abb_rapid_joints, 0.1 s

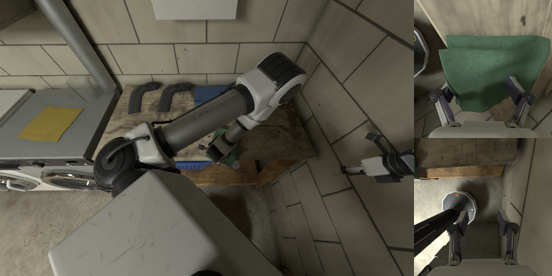R joints 131 -1 96 26 -38 -66, 585 -185 1040, 0 26 -96, 72 -67 -18, 60. L joints 108 -17 136 14 53 119, 410 233 864, 44 16 -88, 81 35 47, 92. Torso joints 751. Camera 107 48 1550, 39 38 -84, 70 -72 0
T_ROB_R: MoveAbsJ [131.4,-0.9,95.7,26.2,-38.2,-66.3], vmax, fine, tool0;
T_ROB_R: g_MoveTo 60.3;
T_ROB_L: MoveAbsJ [108.1,-17.0,136.3,14.5,52.5,119.2], vmax, fine, tool0;
T_ROB_L: g_MoveTo 92.2;
Set_torso [751.4];

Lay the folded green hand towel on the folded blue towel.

T_ROB_R: MoveAbsJ [131.4,-0.9,95.8,26.2,-38.1,-66.3], vmax, fine, tool0;
T_ROB_L: MoveAbsJ [110.0,-16.5,137.0,14.0,51.5,118.8], vmax, fine, tool0;
